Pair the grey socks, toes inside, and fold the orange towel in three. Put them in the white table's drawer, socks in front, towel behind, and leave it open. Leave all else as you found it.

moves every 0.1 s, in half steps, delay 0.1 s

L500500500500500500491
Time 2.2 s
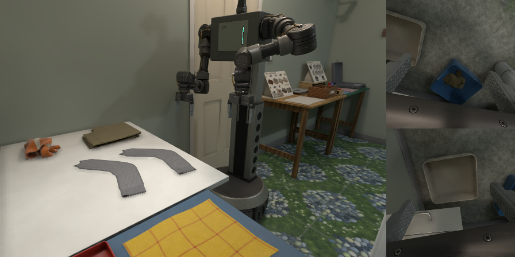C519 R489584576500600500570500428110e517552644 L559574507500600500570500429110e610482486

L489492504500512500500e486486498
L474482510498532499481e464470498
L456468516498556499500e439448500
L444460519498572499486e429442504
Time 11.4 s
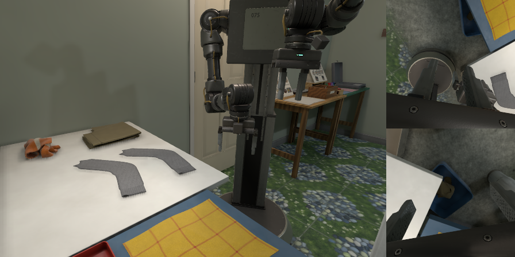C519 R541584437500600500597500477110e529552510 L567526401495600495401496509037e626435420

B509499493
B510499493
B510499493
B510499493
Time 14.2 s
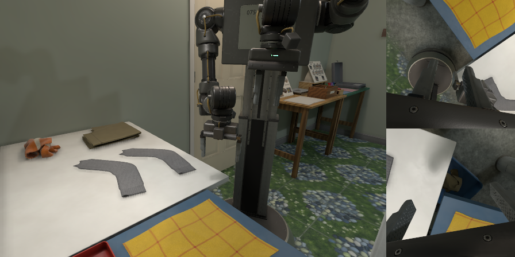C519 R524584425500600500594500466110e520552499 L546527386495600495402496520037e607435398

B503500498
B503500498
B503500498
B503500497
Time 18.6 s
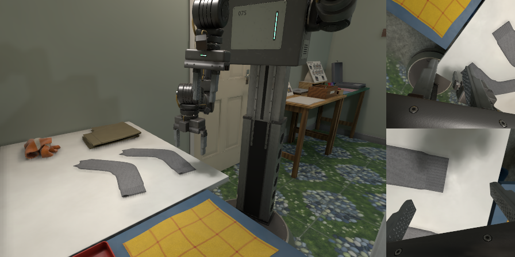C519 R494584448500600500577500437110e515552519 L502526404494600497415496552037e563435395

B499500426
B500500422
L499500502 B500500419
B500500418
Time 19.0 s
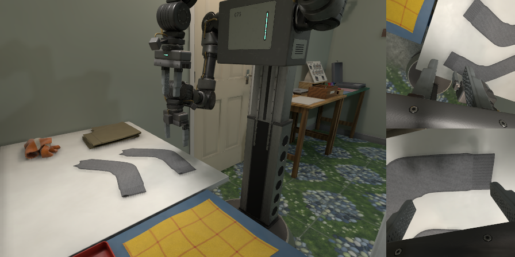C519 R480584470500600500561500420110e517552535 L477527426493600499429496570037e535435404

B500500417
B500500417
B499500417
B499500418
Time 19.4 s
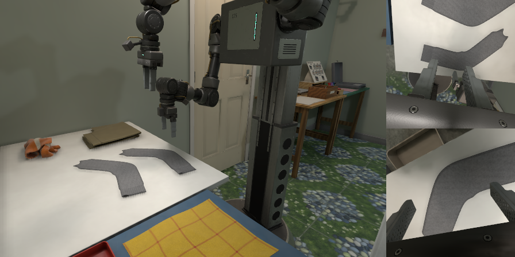C519 R471584498500600500539500408110e523552551 L458527456493600501449496586037e508435420

B500500420
B500500422
B500500424
B499500428
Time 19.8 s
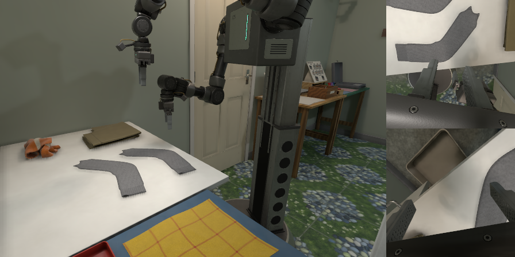C519 R470584526500600500516500401110e533552564 L446527488494600502471496596037e486435441

B500500434
B500500437
L501498498 B500500443
L499500497 B499500448
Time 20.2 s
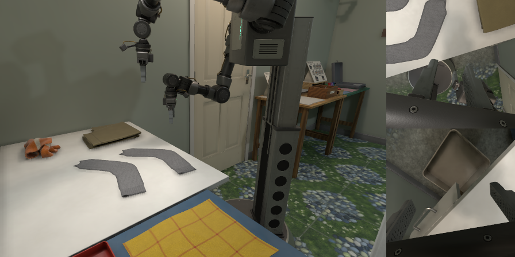C519 R473584547500600500497500400110e543552573 L443527515494600503490496599037e474435461

B500500455
B500500462
R501500498 L501500498 B500500469
L500500496 B500499476
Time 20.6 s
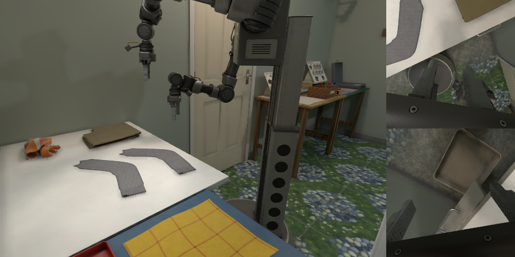C519 R478584560500600500484500401110e550552578 L444527532494600504502496600037e467435474

B500499483
R499498497 B500499491
hold
hold
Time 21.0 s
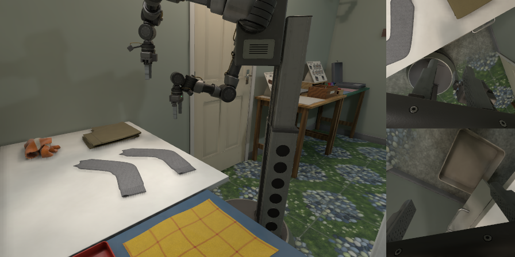C519 R479584564500600500481500402110e552552579 L444527536495600504505496600037e466435478

L501500498
hold
hold
hold
R477498518502490516489 B500500500
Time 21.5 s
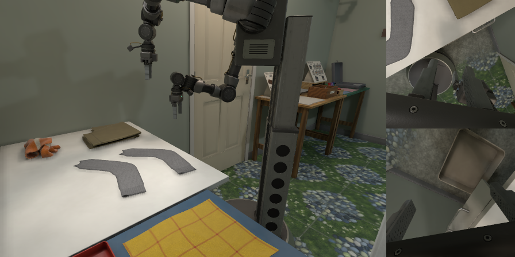C519 R479584564500600500481500402110e552552579 L444527536495600504505496600037e466435478

R451496538503478534471
R429492559505466550500
R414490568506458561465
R406486573510452567500
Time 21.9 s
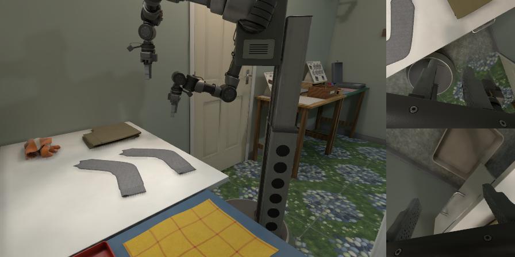C519 R468583572474597500499500400076e556554585 L444527536495600504505496600037e466435478

R407484569510452567478
R411480564515450565500e511502474
R422482556520448561488e496500514
R433478545527444555500e491498561
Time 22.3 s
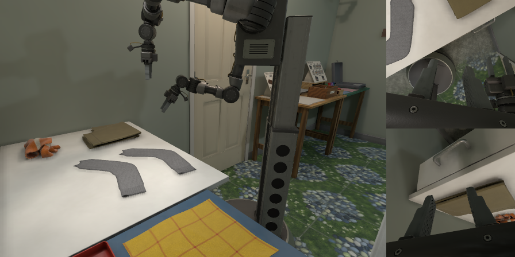C519 R449579586435576491531516406040e559554583 L445527536495600504505496600037e466435478

R446480534533442549500e491496581
R466480514544442539500
R485482496555444530500
R497482488556444526500
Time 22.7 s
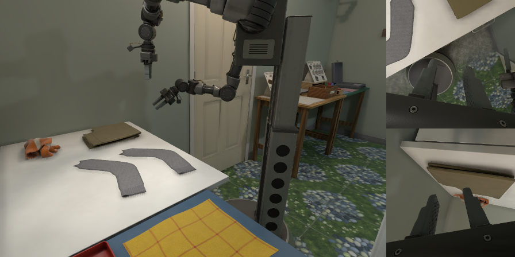C519 R439575591421557479555551434036e557553598 L444527536495600504505496600037e466435478

R499484491552442527500
R502486496549438528500
R504490502545436528500
R505490504541436526500
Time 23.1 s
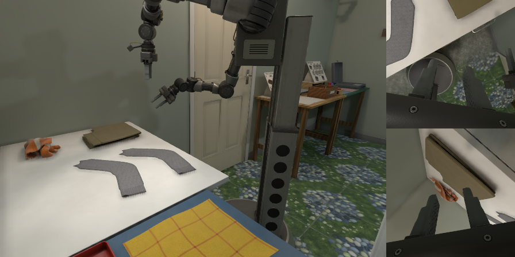C519 R439572589422552466559579484036e555549615 L444527536495600504505496600037e466435478

R506490502537438525500e468462569
R506492502530448522500e469466552
R506494502522460516500
R504496502511478509500
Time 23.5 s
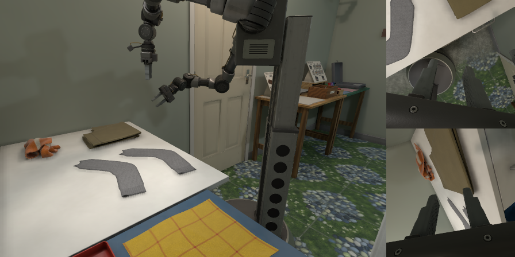C519 R440571590431550448543587526036e549542627 L444527536495600504505496600037e466435478

hold
R501500498500498500500
R500500500
hold
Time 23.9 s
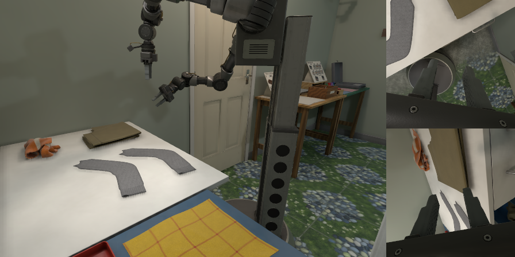C519 R441570590433550445539587532036e548541628 L444527536495600504505496600037e466435478

hold
R500502500 L500502500
R500508500e501510498 L500508500e500510500
R501518498e501522498 L500518500e500520500
R501530498e500532500 L500530500e500530500
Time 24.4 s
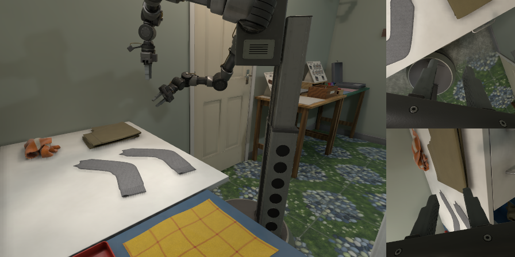C519 R441572590433550445539587532036e549543627 L444528536495600504505496600037e466437478

R500538500e500540500 L500538500e500538500
R500548500e501544498 L500548500e500546500
R500556500e502546496 L500556500e497552501
R500552500e501544498 L500552500e497548501
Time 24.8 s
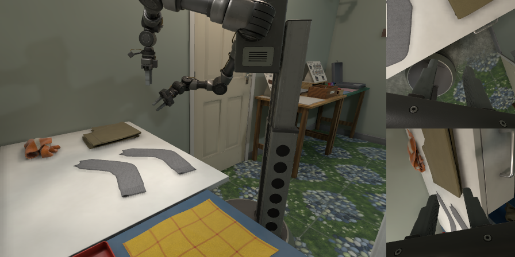C519 R441580590433550445539587531036e549551627 L444537536495600504505496600037e466447478

R500544500e500542500 L500544500e500544500
R500540500e500542500 L501540498e500542500
R500538500e502542501 L501538498e501540498
R500540500e502542501 L500540500e500540500
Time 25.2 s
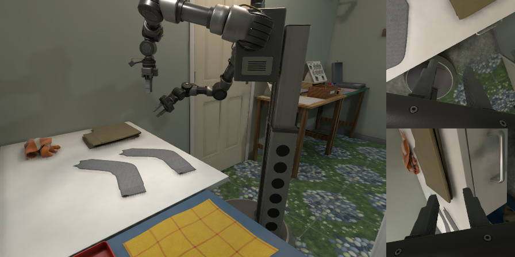C519 R441590590433550445539587531036e549560627 L444547536495600504505496600037e466456478

R500540500e502542501 L500540500e500540500
R500544500e500544500 L500544500e500544500
R500546500e500544500 L500544500e500544500
R500544500e500544500 L500544500e500544500
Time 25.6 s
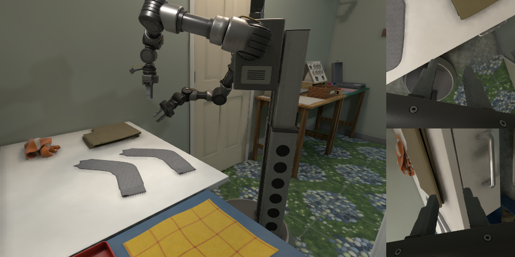C519 R441599590433550445539587532036e549569627 L444555536495600504505496600037e466465478

R500542500e502544501 L500542500e500542500
R500542500e502544501 L500544500e500544500
R500544500e502544501 L502544501e500544500
R500542500e500544500 L500542500e500544500
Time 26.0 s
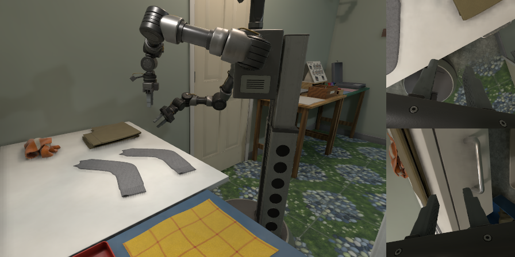C519 R441608590433550445539587531036e549578627 L444565536495600504505496600037e466474478

R500544500e501546498 L501544498e500544500
R500544500e501546498 L501544498e500544500
R501544498e502544501 L500544500e500544500
R501542498e502542501 L500540500e500542500
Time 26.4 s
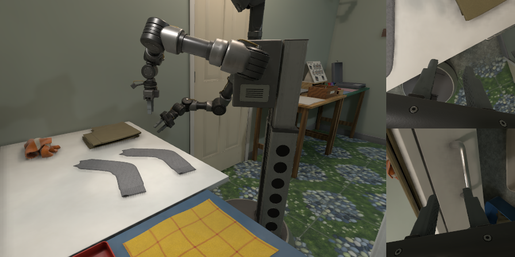C519 R441617590433550445539587531036e549588627 L444574536495600504505496600037e466483478

R500540500e502542501 L500540500e500542500
R500538500e500542500 L500538500e501540498
R500532500e499542502 L500532500e503536499
R500522500e501532503 L500522500e503526499
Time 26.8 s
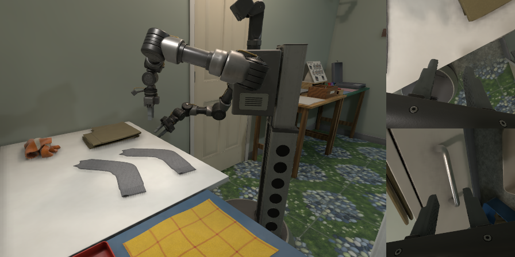C519 R441626590433550445539587531036e549596627 L444582536495600504505496600037e466491478

R500510500e501516503 L500512500
hold
L503502499
hold
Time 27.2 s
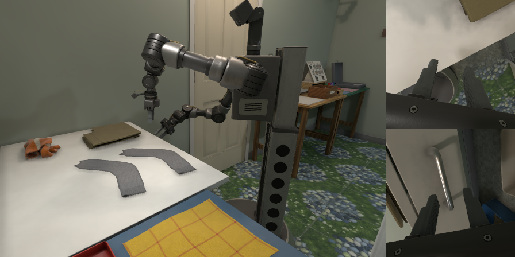C519 R441628590433550445539587532036e548598628 L444584536495600504505496600037e466493478

hold
R499500497
R488498488
R475500476
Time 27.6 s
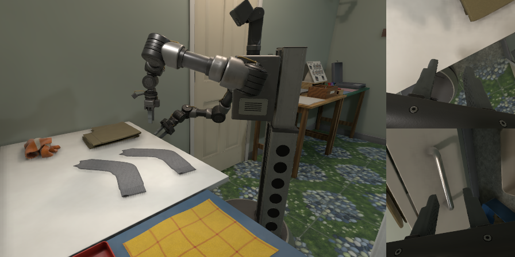C519 R440628589433550445539587531036e548598627 L445584536495600504505496600037e466493478

R467508471
R466520472
R464524472
R466526472500502500500
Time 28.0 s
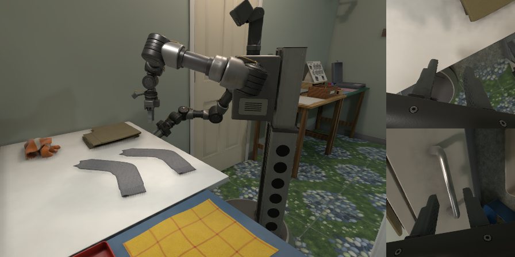C519 R433631583433550445539587532036e541598622 L444584536495600504505496600037e466493478

R468524473
R473520477
R484512487
hold
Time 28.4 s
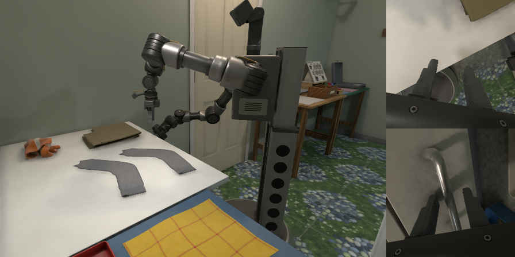C519 R427635579433550445539587531036e536597618 L444584536495600504505496600037e466493478

hold
R500500500500500500482
R500500500
hold
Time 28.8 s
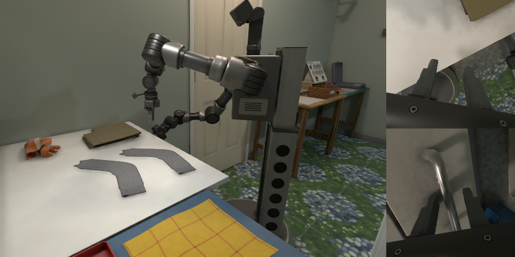C519 R427635579433550445539587531031e536597618 L445584536495600504505496600037e466493478

hold
hold
hold
R500500500500500500482
hold
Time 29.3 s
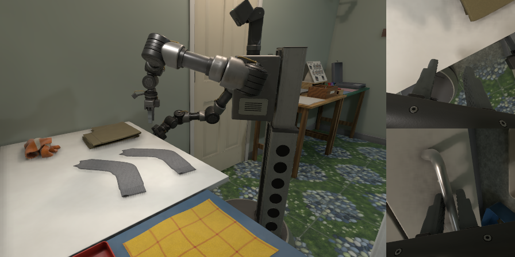C519 R427635579433550445539587531012e536597618 L445584536495600504505496600037e466493478

hold
hold
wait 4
R523500517 L511498485503506503497
R547500538 L521496472503514508500
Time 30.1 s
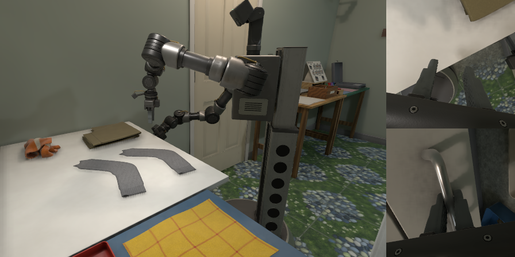C519 R427635579433550445539587531012e537597618 L445584535494600505506496600034e466492476

R576500561 L528494464505516509500
R594500575e585514550 L529492473505514509500
R601500580 L521494487502508505500
R599500579
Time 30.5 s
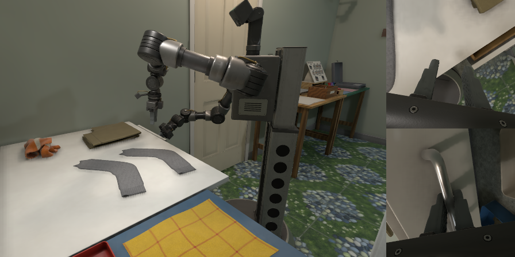C519 R443635591432550445538587531012e551600627 L449584529489599509516493598034e465490467

R597500579
R595500578
R596500576 L503498499
R596500576 L503498499
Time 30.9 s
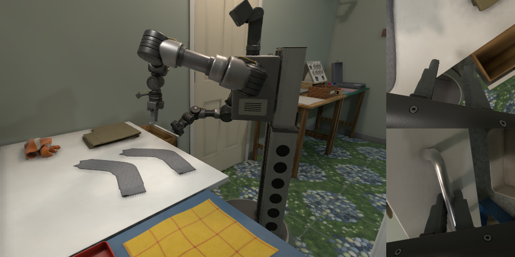C519 R460635606432549445538587531012e569598637 L450584529489599509516493598034e465490467

R597502579e585476541
R599502579
R597502579
R597502579
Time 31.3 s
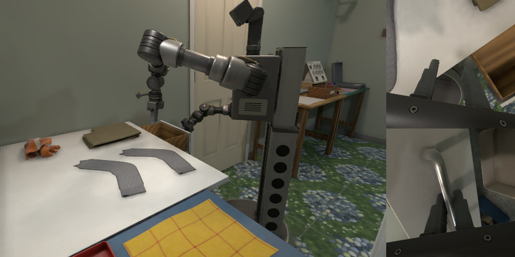C519 R478635620432549445538587531012e585593644 L450584529489599508516493598034e465490467

R597502579
R597502579
R597502579
R595502578e561456524
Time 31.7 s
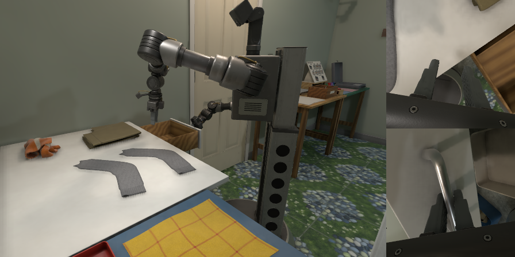C519 R496635634432549445538587531012e599585651 L450584529489599508516493598034e465490467

R581502565
R565502552
R540502533
R521502518502500496510
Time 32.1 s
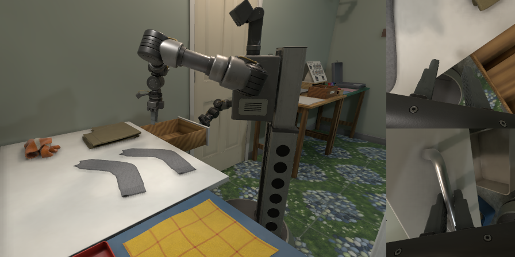C519 R507635643432549445538587531012e606579653 L450584529489599508516493598034e465490467

R511500509501500498505
hold
hold
R504500502501500498518
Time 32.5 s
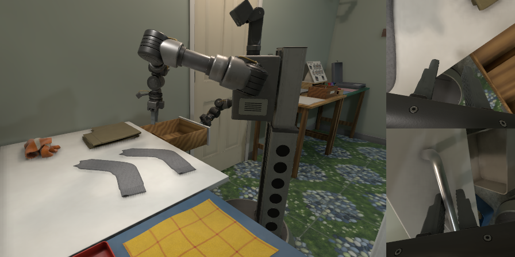C519 R509635645432549445538587531017e607579654 L450583529489599508516493598034e465490467

R510496507
R516490513501500498521
R527472523500500500500
R532454527 L501498498
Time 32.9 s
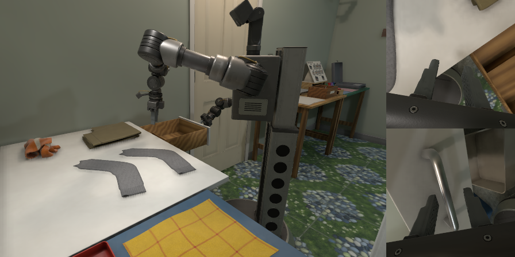C519 R512632647433550446539586532038e609576655 L450583529489599508516494598034e465490467

R517434512 L501500498
R492416492
R474404480
R465402474e493490510
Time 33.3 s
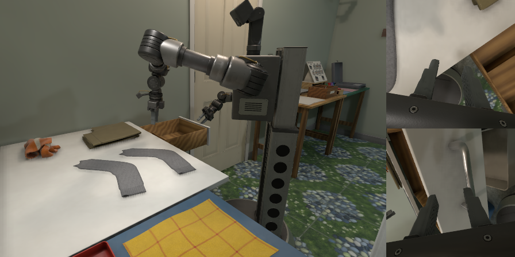C519 R512616647433550446539586532038e614570657 L450583529489599508516493598034e465490467

R457406468504498502500
R450412465508496501500
R435422463514492502500
R423434461522490501500
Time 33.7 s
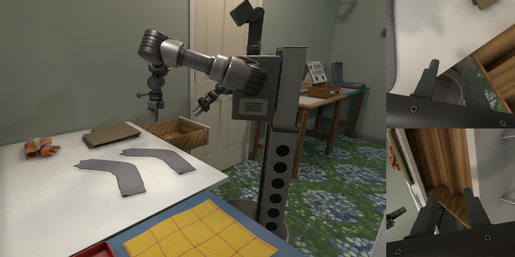C519 R501598640434553447538585538038e607567662 L450583529489599508516494598034e465490467

R413450460530488502500
R410464461533486503497
R413476465533484503500
R418484469533484503500
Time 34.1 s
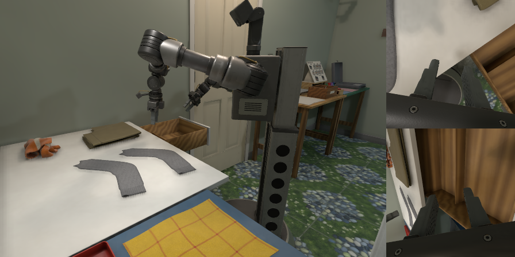C519 R483590632438563454532574559037e586559671 L450583529489599508516494598034e465490467

R420490472534486502500
R413490469538484503500
R402486465542482503500e352498476
R394484459544480504500e348470474
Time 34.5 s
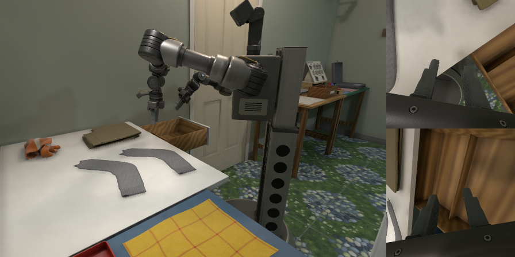C519 R466588626441573465522556580035e559559669 L450583529489599508516494598034e465490467

R386482457547480503500e351442473
R386482457549480503500e356426464
R387480458549480503500e365414455 L500498500
R401482466541482505500e393416456
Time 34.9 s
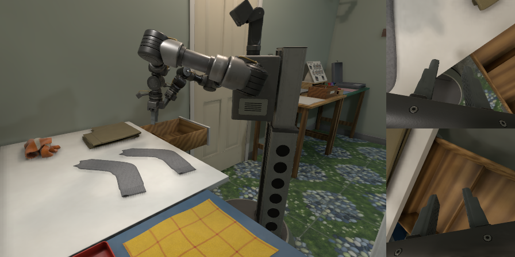C519 R442584617444581483508526596035e529545662 L450583529489599508516494598034e465490467

R422484473533486503500e421430462
R451490483523492503500e451456472
R477496492e478478486
hold
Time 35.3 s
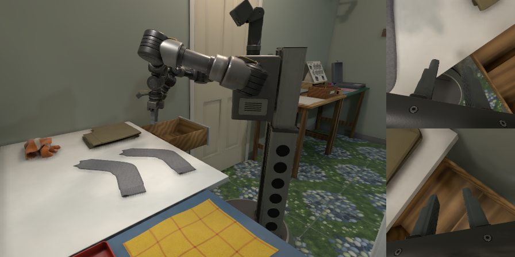C519 R430582613443582493501509600035e517534655 L450583529489599508516493598034e465490467

hold
hold
hold
B498500505
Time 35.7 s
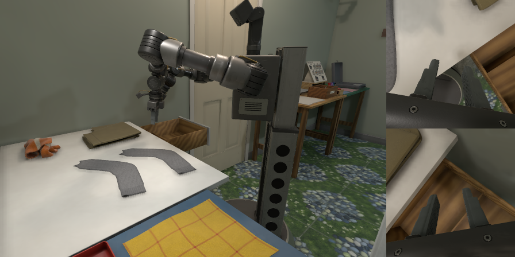C519 R431582614443582493501510600035e517534655 L450583529489599508516493598034e465490467

B495500512
B492500522
R502496496 L502498496 B489500531
B486499540
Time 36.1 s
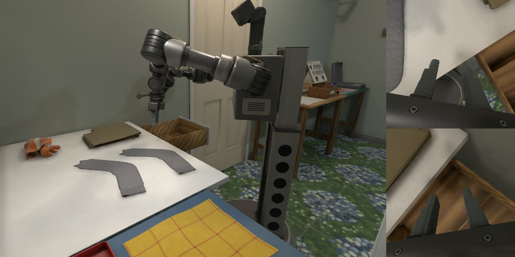C519 R428582604444582489495510599035e512534651 L453583521489599508510494599034e471490460

R500498496 B483499547
B480499553
B478499559
R503498499 L503498499 B476499566
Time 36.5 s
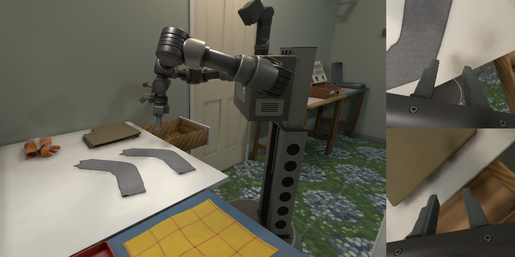C519 R425582577446582481480510597035e500534636 L462583499488599506494493600034e490490442

R501500498 B473498572
L502500496 B472498576
R502498496 B472498577
B470498579
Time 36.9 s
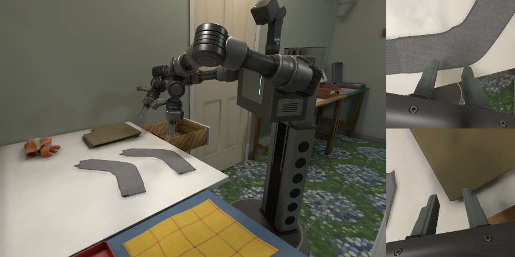C519 R428582537452582469458510590035e487534613 L482583470487599503472493596034e522490421

B470498580
B470498581
R502498501 B470498581
B471498578
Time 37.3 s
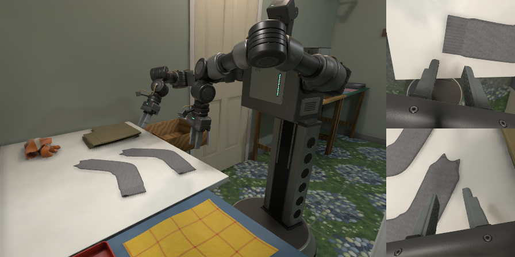C519 R441582498461582458437510577035e480534586 L510584446486599500450493586034e561490408

B472498576
B474498572
B476498566
B477498560
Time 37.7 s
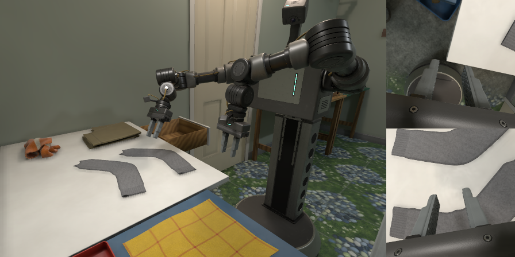C519 R461582466471582450422510561035e479534560 L540583430487599497432493573034e598490404

R499500502 B480498553
R498500504 B482499547
L497500501 B485499539
B488499532
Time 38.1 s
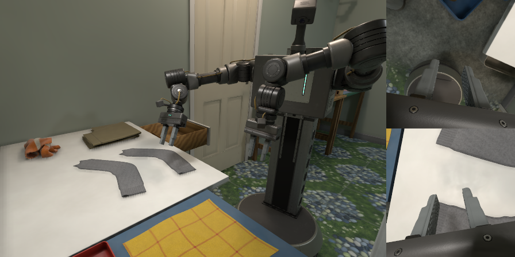C519 R477582448479582447414510549035e482534544 L561583424487599495422493562034e622490407

L497500501 B492499524
R497500501 B495499514
R497502503 L497500501 B498499506
hold
